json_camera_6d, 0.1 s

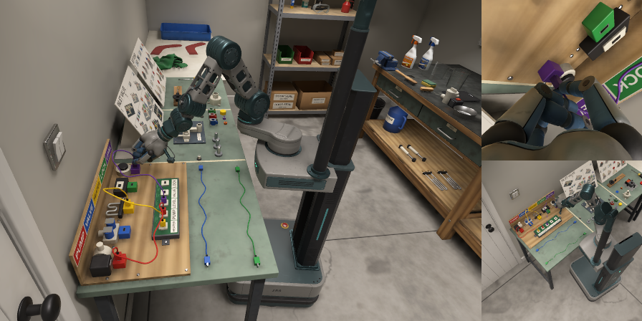R -417 -2 1231, -75 57 32, -65 -55 -53, 0, tips 0 21 128, 7 0 155, 0 -19 96, -11 0 155. Base. Camera 834, 8 -80 -59
{"arm": {"position": [-0.417, -0.002, 1.231], "rotation": [0.123, 0.604, -0.788, -0.646, -0.554, -0.525], "gripper": 0.000, "thumb": [0.000, 0.021, 0.128], "index": [0.007, 0.000, 0.155], "middle": [0.000, -0.019, 0.096], "ring": [-0.011, 0.000, 0.155]}, "base": [0.000, 0.000, 0.000]}

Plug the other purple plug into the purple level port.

{"arm": {"position": [-0.418, 0.000, 1.233], "rotation": [0.123, 0.604, -0.787, -0.652, -0.549, -0.523], "gripper": 0.000, "thumb": [0.000, 0.028, 0.122], "index": [0.017, 0.000, 0.156], "middle": [0.000, -0.023, 0.099], "ring": [-0.020, 0.000, 0.154]}, "base": [0.000, 0.000, -0.001]}
